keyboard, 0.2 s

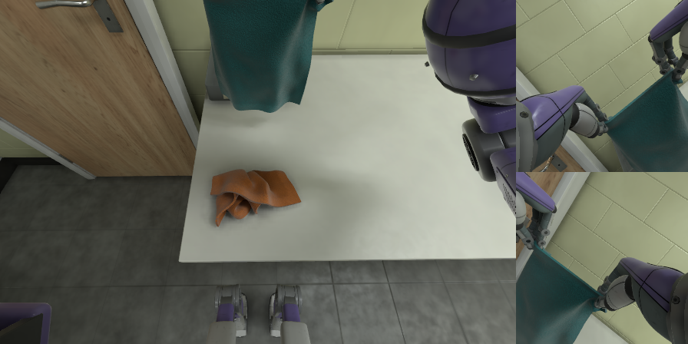R 95 135 386, -9 88 46, -16 -47 87, 0, tips 15 38 126, 22 52 126, 5 50 125, -13 47 122. L -83 133 385, 8 88 46, -15 47 -87, 0, tips 15 -44 124, 23 -53 126, 4 -42 123, -13 -47 122. Base. Head 0 62. Camera 1252, 0 88 47, 100 0 0

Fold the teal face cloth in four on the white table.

-
